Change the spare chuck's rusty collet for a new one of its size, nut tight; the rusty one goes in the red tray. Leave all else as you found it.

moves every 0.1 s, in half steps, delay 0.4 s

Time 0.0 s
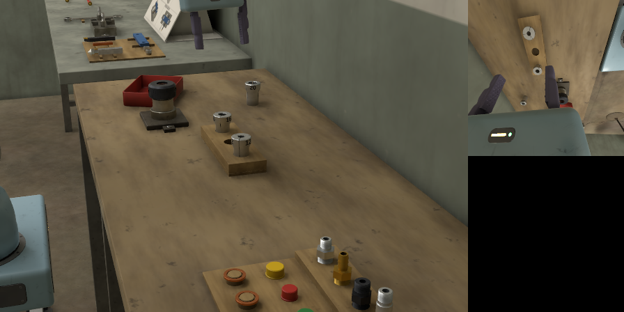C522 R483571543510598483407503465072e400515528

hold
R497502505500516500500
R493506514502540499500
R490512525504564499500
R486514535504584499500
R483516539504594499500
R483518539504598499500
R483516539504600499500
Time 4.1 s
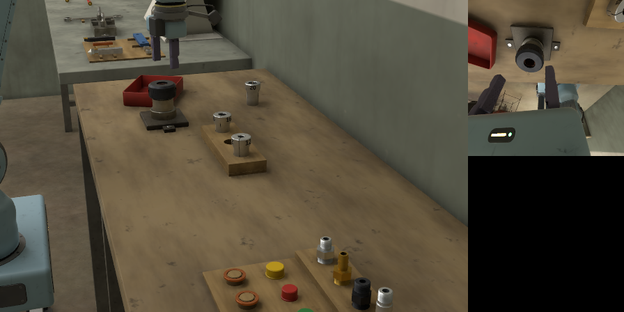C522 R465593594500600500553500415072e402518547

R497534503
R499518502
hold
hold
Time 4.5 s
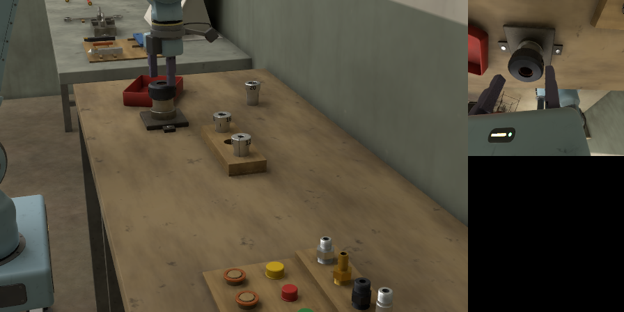C522 R462605594500600500553500415072e403519549

hold
R499500502500500500460
R497500503500500500460
R499500502500500500460
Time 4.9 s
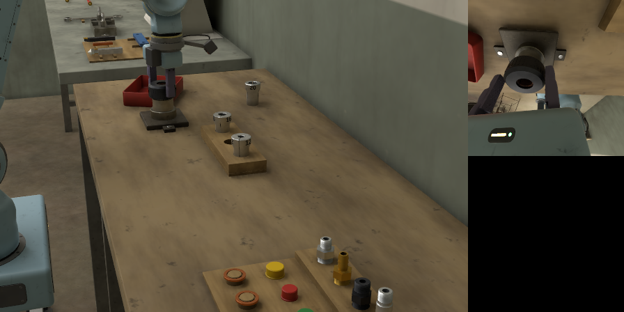C522 R462608594500600500553500415072e404519550

R501500502500498500460
R503500503500484500490
R506500507500468500490
R511500510501448502490
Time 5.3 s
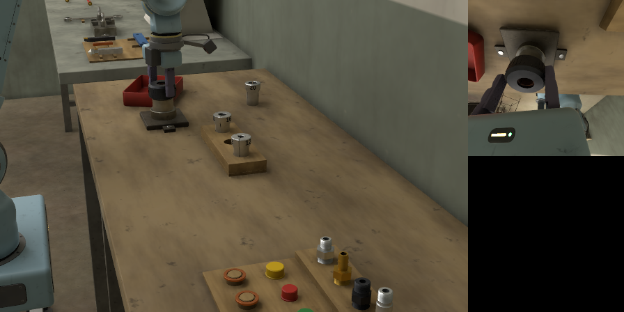C522 R462608595500600500553500415057e403519550

R512500513501428502500
R513500519501412502500
R510500522501404502500
R507500525501396502500
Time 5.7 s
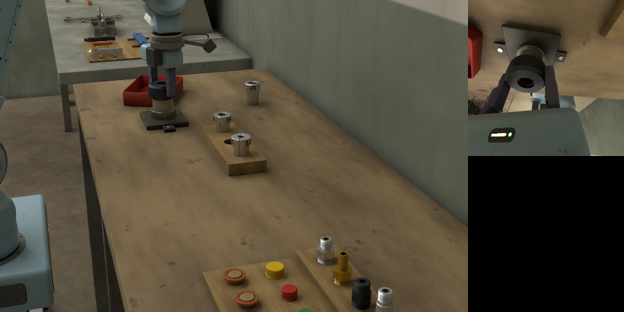C522 R462608595500600500567500426057e405520550

R501500527501394502500
R496500526501392502500
R490500525499390502500
R485500522499388502500
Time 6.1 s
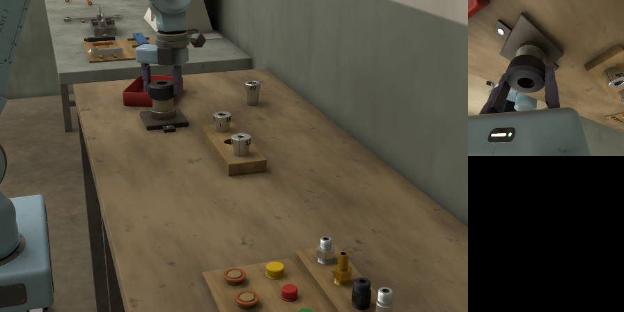C522 R465608600500600500599499486057e409521551

R482500519499388502500
R479500514499388502500
R477500508499390502500
R476500504498390501500
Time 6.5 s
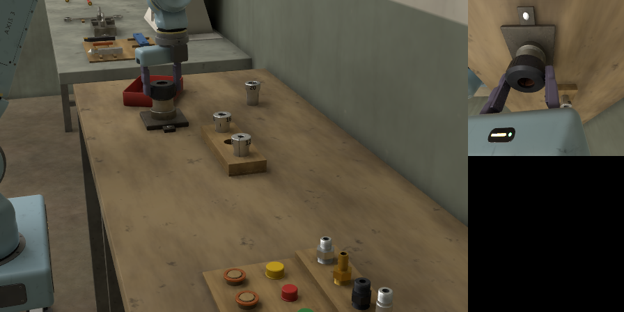C522 R463608605501600500577499564057e411522551

R477500498498392501500
R478500493498392501500
R480500489498392499500
R483500484498396499500
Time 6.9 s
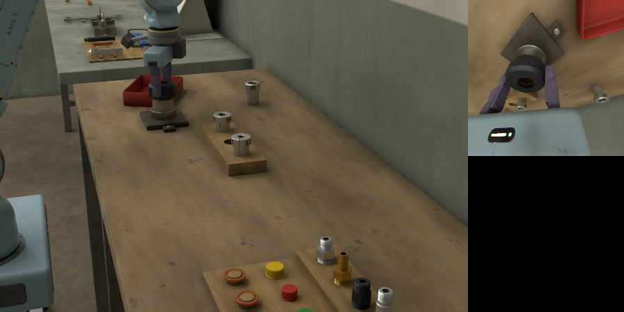C522 R458608608500600501503499600057e412521548

R487500483498400499500
R493500479499400498500
R496500478499398498500
R500500477500400500500
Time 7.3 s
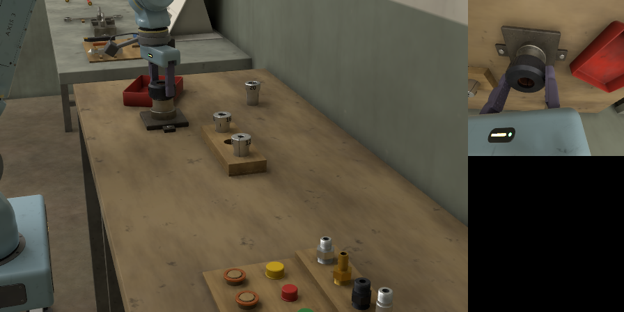C522 R452608606499600501430499571057e411520544

R505500478500402500500
R509500479500402500500
R511502480500404500500e515502478
R516502483501406502500
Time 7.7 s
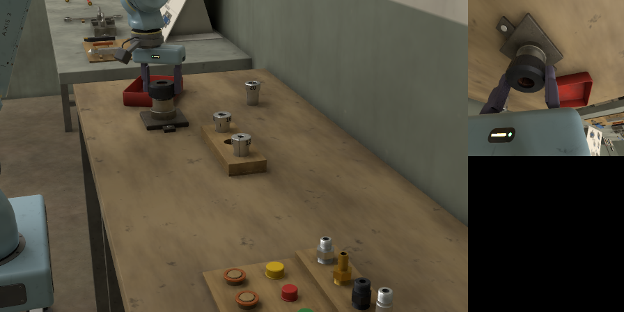C522 R450607601499600500400499504057e410519540

R519502485501404502500
R522502488499402502500
R523502494499402502500
R526502497498400501500
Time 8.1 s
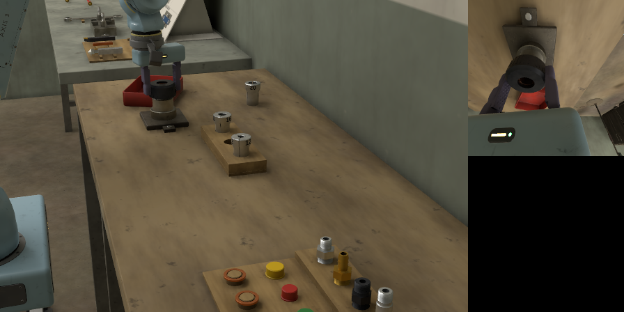C522 R452607596500600500424500436057e412519535

R527502501498398501500
R522502505498418501500
R511502503498460501500
hold
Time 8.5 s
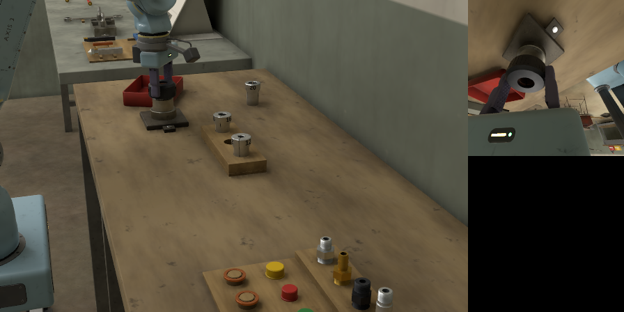C522 R457607593500600501487501401057e417520531

R501502502498500501500
hold
hold
R502502499498502499515
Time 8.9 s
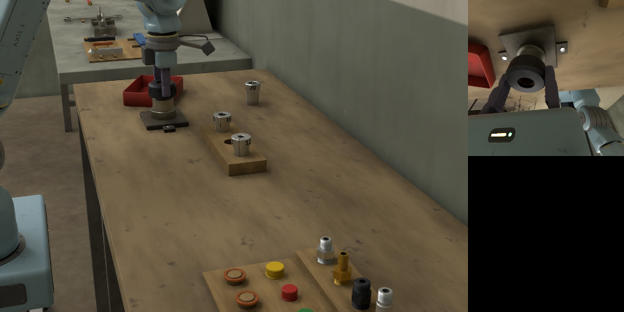C522 R460607594500600501535501406057e422522530

hold
R501500498
R500500494500508500500
R489500490500544500500
R475500492500584500500
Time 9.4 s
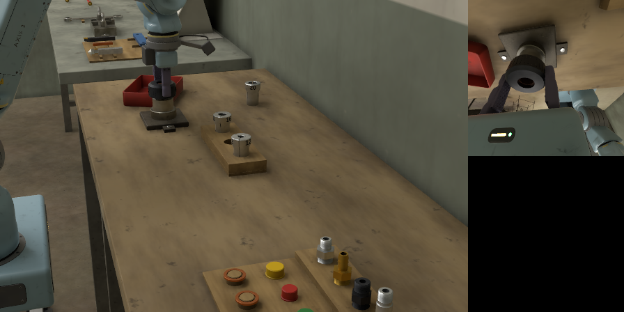C522 R460607594500600500535500406064e422522530

R471500499501598498500
R472500505501600498500
R473500509500598500500
R477500514500594500500
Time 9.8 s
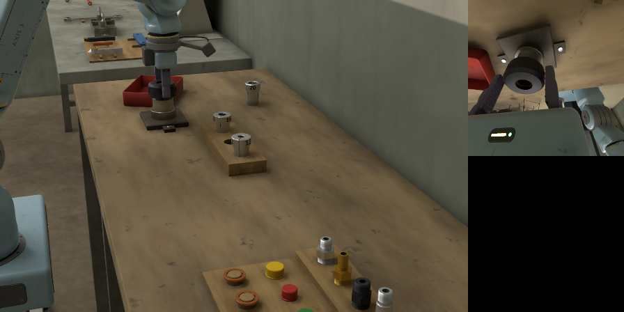C522 R459607592500600500512500401072e418520531

R480498518499594498500
R483498523499594498500
R488500526502592499500
R493500527502594499500
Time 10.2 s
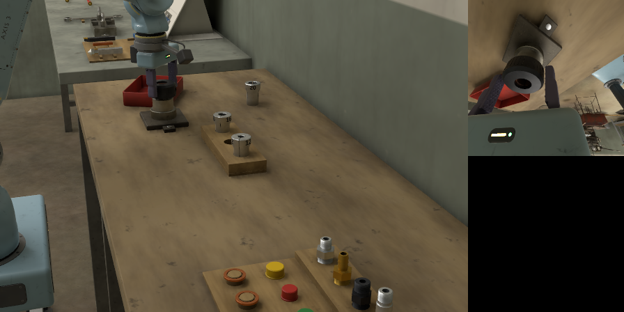C522 R453607594500600500441500419072e411518534

R499500527500594500500
R503500528500596500500
R508500529499598498500
R511500526499600498500
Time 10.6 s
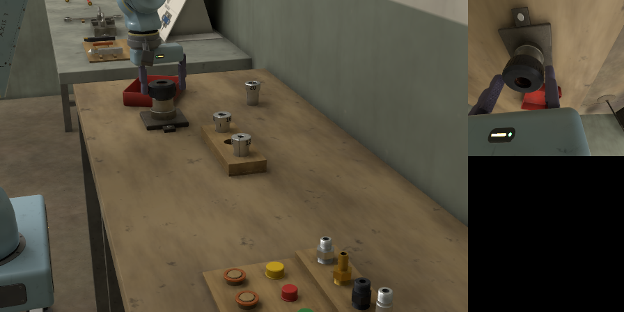C522 R449607599500600501402500478072e409518538

R519500524500602500500
R524500521500604500500
R527500516499606498500
R529500509501608498500
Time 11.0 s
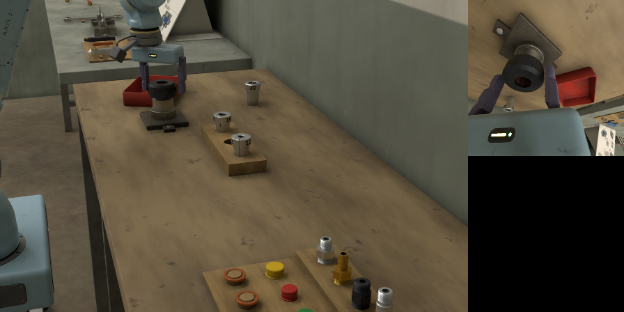C522 R450607604500600500409500541072e410519542

R532500502502612499500
R534500495500614500500
R532500489500616500500
R528500482500618500500
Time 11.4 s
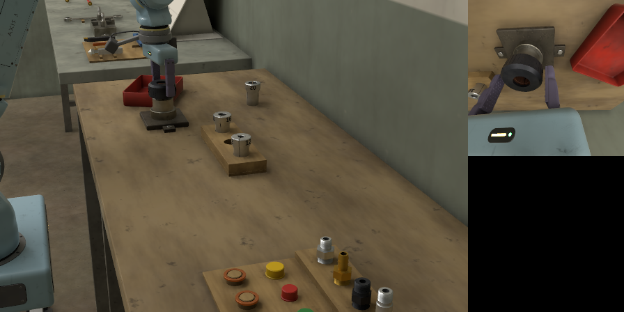C522 R456607609500600500475500597072e412522549

R523500477501614498500
R518500473499612498500
R510500468500610500500
R506500467500610500500
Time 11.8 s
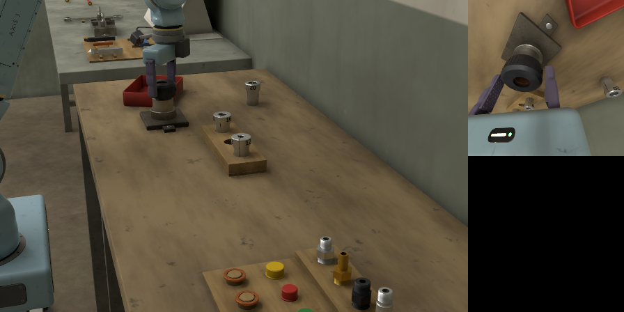C522 R463607608500600500559500581072e412523552

R498500468500610500500
R490500470499610498500
R487500472499602498500
R486500479502582499500
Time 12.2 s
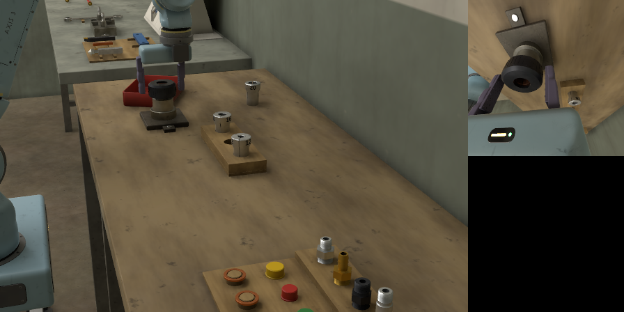C522 R466607601500600500600500508072e410522552

R486500485500566500500
R485500491500558500500
R486500493500552500500
R490500492500540500500e477498514
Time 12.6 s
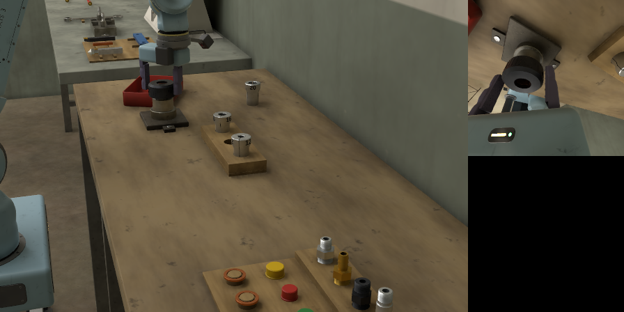C522 R464607595500600500575500434072e405520551

R491500498500528500500e469502533
R492500502500522500500e468506537
R494500500500522500500e468508537
R494500500500520500500e471510539
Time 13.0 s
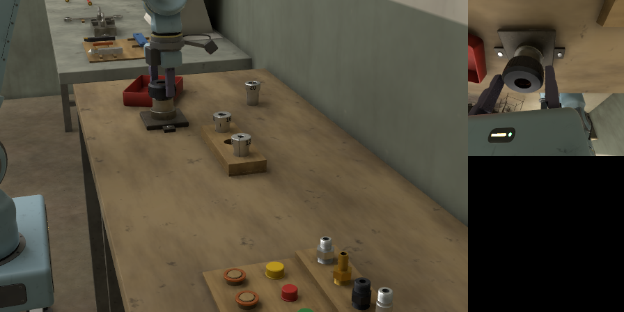C522 R461607593500600500541500409072e401519552

R494500502500520500500e471512539
R494502500500520500500e473512538
R494500500500522500500e473514538
R494500500500522500500e475516538
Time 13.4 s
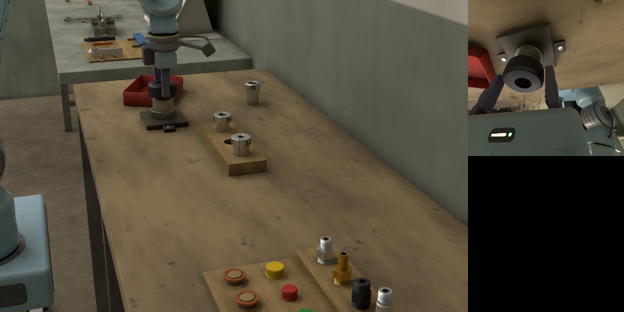C522 R460607593500600500524500403072e393521560

R494500502498520501500e475518538
R494500502498520501500e477518537
R496500501500512500500
hold
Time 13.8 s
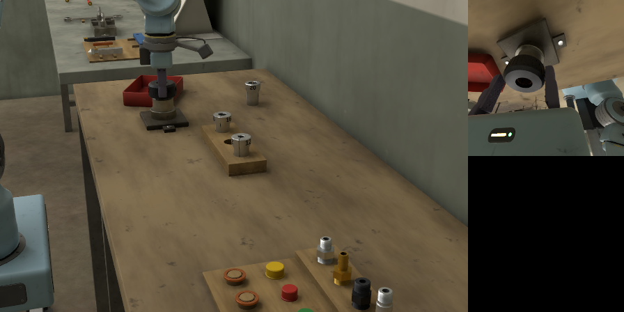C522 R458607593500600501508501400072e387524568

hold
hold
R501500504500500500460e495506512
R503500505500492500460e497508513
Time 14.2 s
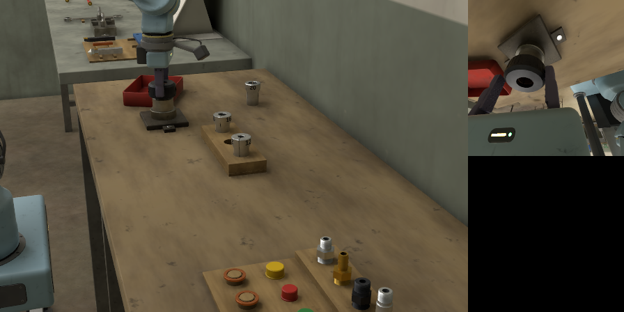C522 R457607593500600500497500400072e384526572

R514500505500450500460e516496492
R522500507500406500460
R526500512502386499490
R525500518502382499490
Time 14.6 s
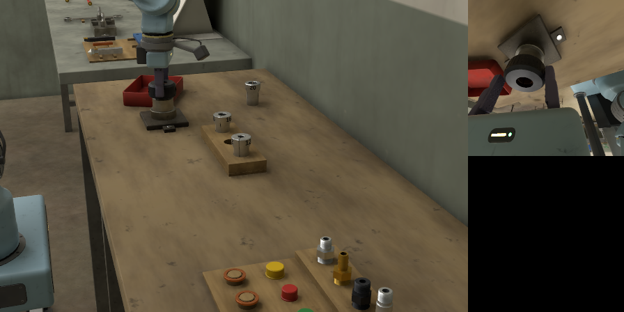C522 R458607593500600500498500400066e384527574

R521500524502382499490
R515500527502382501500
R510500529501384502500
R504500530501386502500
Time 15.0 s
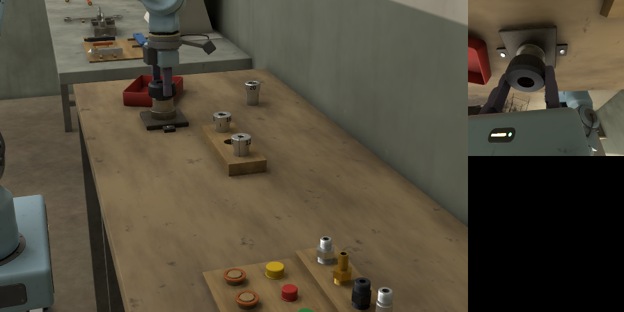C522 R462607595500600500562500421057e392524568

R497500530501386502500
R491500529501384502500
R484500527501382502500
R481500522501382502500
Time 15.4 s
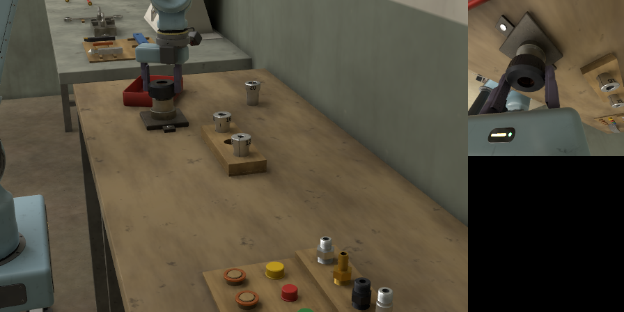C522 R465607600501600500600499499057e399524565

R477500516499386502500
R474500511499384502500
R474500505498386501500
R473500499498386501500
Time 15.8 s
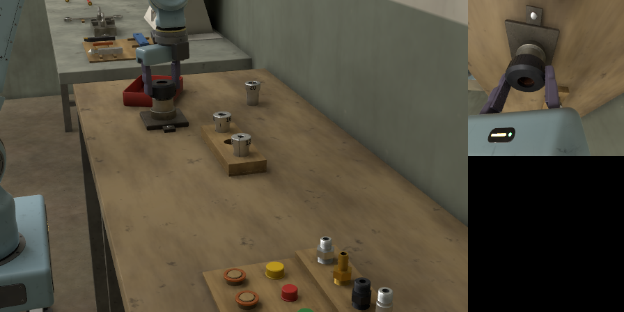C522 R462607606501600500564499577057e401523561

R475500492498390501500
R478500487498392501500
R481500484498394501500
R487500481500398500500
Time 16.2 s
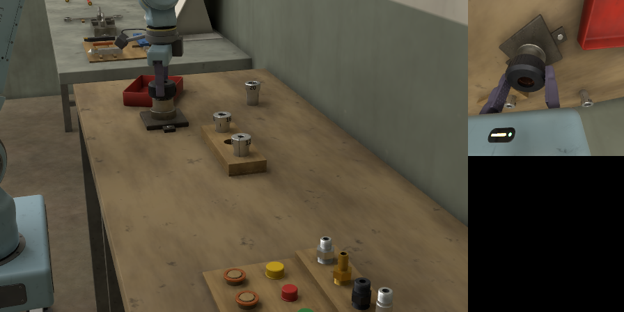C522 R456607608500600501483499598057e402521556

R490500478500396500500
R496500476500398500500
R500500477500404500500
R504500476500404500500
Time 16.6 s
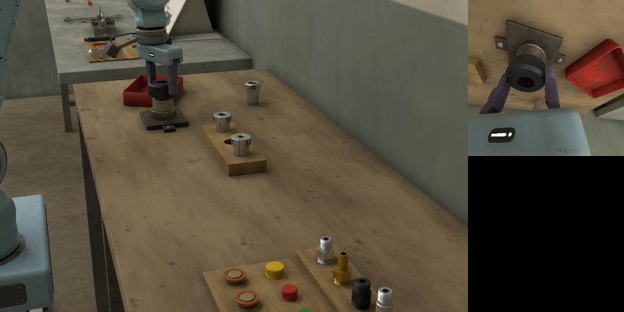C522 R452607605500600500417500556057e401519550

R509500479500406500500
R511500480500406500500
R516500481498408501500e503500495
R519500485498406501500
